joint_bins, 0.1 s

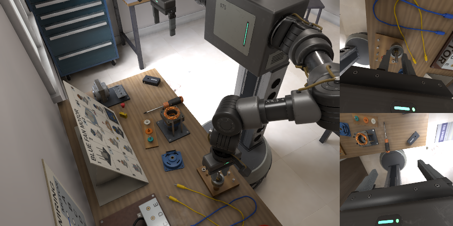R joints 155 21 -120 129 -48 45 -161, 356 -149 375, 0 0 -100, 0 -100 0, 110. L joints 113 49 -127 109 -67 8 49, 485 383 118, 0 0 -100, 99 -12 0, 30. Torso joints 699. Base. Camera 819 681 895, -33 -59 -74, -85 53 -5

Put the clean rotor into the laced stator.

128 128 128 128 128 128 128 255 128 128 128 128 128 128 128 17 128 128 128 128
